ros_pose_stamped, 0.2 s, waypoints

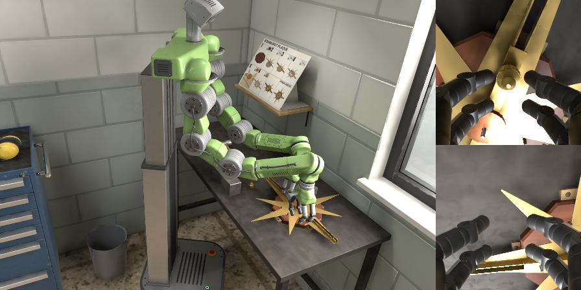R 520 -285 921, 0 0 -100, -43 90 0, 38, tips 19 -27 146, 18 27 147, -18 27 146, -18 -27 146. L 513 -67 877, 0 0 -100, 61 79 0, 31, tips 18 24 147, 18 -23 146, -18 -24 147, -18 24 146. Base. Camera 240 -1457 1864, -5 88 -48, 100 8 5
right_pose: {position: {x: 0.5203, y: -0.2847, z: 0.9207}, orientation: {x: 0.222, y: -0.975, z: 0.000, w: 0.001}}
right_gripper: {position: 0.0382}
right_thumb: {thumb_x: 0.0186, thumb_y: -0.0271, thumb_z: 0.1463}
right_index: {index_x: 0.0184, index_y: 0.0271, index_z: 0.1467}
right_middle: {middle_x: -0.0184, middle_y: 0.0268, middle_z: 0.1464}
right_ring: {ring_x: -0.0184, ring_y: -0.0268, ring_z: 0.1462}
left_pose: {position: {x: 0.5132, y: -0.0666, z: 0.8765}, orientation: {x: 0.322, y: 0.947, z: -0.001, w: 0.000}}
left_gripper: {position: 0.0310}
left_thumb: {thumb_x: 0.0183, thumb_y: 0.0238, thumb_z: 0.1468}
left_index: {index_x: 0.0184, index_y: -0.0231, index_z: 0.1462}
left_middle: {middle_x: -0.0184, middle_y: -0.0238, middle_z: 0.1465}
left_ring: {ring_x: -0.0184, ring_y: 0.0238, ring_z: 0.1465}
base: {forward: 0.0000, left: 0.0000, turn_left: 0.000}

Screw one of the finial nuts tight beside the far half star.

right_pose: {position: {x: 0.5211, y: -0.2856, z: 0.9196}, orientation: {x: 0.222, y: -0.975, z: -0.002, w: -0.002}}
right_gripper: {position: 0.0380}
right_thumb: {thumb_x: 0.0186, thumb_y: -0.0267, thumb_z: 0.1461}
right_index: {index_x: 0.0184, index_y: 0.0272, index_z: 0.1462}
right_middle: {middle_x: -0.0184, middle_y: 0.0266, middle_z: 0.1465}
right_ring: {ring_x: -0.0184, ring_y: -0.0271, ring_z: 0.1463}
left_pose: {position: {x: 0.5165, y: -0.0583, z: 0.8765}, orientation: {x: 0.068, y: 0.998, z: 0.000, w: 0.000}}
left_gripper: {position: 0.0313}
left_index: {index_x: 0.0184, index_y: -0.0228, index_z: 0.1459}
left_middle: {middle_x: -0.0184, middle_y: -0.0235, middle_z: 0.1466}
left_ring: {ring_x: -0.0184, ring_y: 0.0226, ring_z: 0.1462}
base: {forward: -0.0001, left: 0.0001, turn_left: 0.000}
